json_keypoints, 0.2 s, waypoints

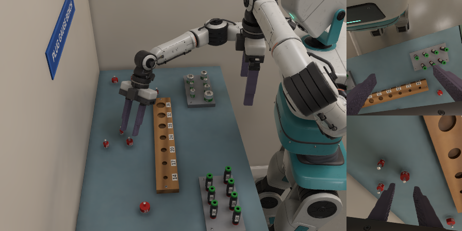R 656 23 74, 22 41 -89, -88 47 0, 42. L 278 126 362, 0 0 -100, 0 100 0, 128. Base. Camera 416 1013 991, 6 -76 -65, -100 -8 0
{"right": {"points": [629.9, -26.0, 180.9, 683.0, 8.2, 74.3, 628.6, 37.1, 74.3]}, "left": {"points": [278.0, 126.1, 482.1, 277.9, 200.0, 362.1, 277.9, 52.0, 362.2]}, "base": [0.0, 0.0, 0.000]}

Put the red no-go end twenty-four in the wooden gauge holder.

{"right": {"points": [630.3, -22.8, 178.3, 684.7, 10.5, 72.1, 631.4, 41.1, 72.2]}, "left": {"points": [277.9, 126.0, 482.1, 277.9, 199.9, 362.1, 277.8, 51.9, 362.2]}}
